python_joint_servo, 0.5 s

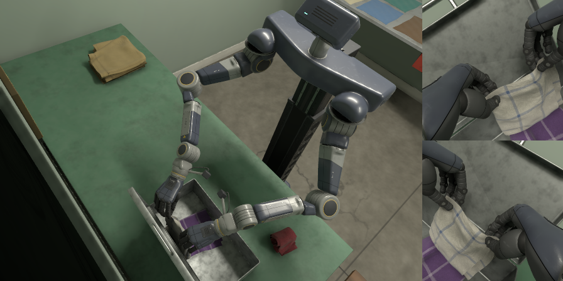R joints 17 71 -95 63 28 -27 68, 689 27 958, 30 30 -90, 89 25 38, 0, tips 17 44 122, 23 57 126, 5 55 124, -13 54 120, -28 53 109. L joints 36 54 -67 68 50 -35 7, 694 142 959, 31 -26 -92, -90 24 -37, 0, tips 18 -46 122, 22 -60 126, 4 -58 124, -12 -54 122, -27 -55 109. Torso joints 634. Base. Camera 934 405 2041, -43 -41 -80, -77 63 10
right.servo_j([0.291, 1.247, -1.658, 1.099, 0.488, -0.463, 1.185])
right.gripper.move(0.000)
right.move_thumb(0.017, 0.044, 0.122)
right.move_index(0.023, 0.057, 0.126)
right.move_middle(0.005, 0.055, 0.124)
right.move_ring(-0.013, 0.054, 0.120)
right.move_little(-0.028, 0.053, 0.109)
left.servo_j([0.629, 0.936, -1.161, 1.187, 0.880, -0.608, 0.129])
left.gripper.move(0.000)
left.move_thumb(0.018, -0.046, 0.122)
left.move_index(0.022, -0.060, 0.126)
left.move_middle(0.004, -0.058, 0.124)
left.move_ring(-0.012, -0.054, 0.122)
left.move_little(-0.027, -0.055, 0.109)
torso.move(0.634)
base.move(0.000, 0.000, 0.000)

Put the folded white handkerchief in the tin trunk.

right.servo_j([0.280, 1.225, -1.678, 1.059, 0.464, -0.433, 1.211])
right.move_thumb(0.018, 0.066, 0.111)
right.move_index(0.020, 0.040, 0.118)
right.move_middle(0.005, 0.050, 0.122)
left.servo_j([0.626, 0.916, -1.171, 1.151, 0.891, -0.572, 0.095])
left.move_thumb(0.018, -0.066, 0.111)
left.move_index(0.020, -0.042, 0.119)
left.move_middle(0.004, -0.051, 0.121)
torso.move(0.636)
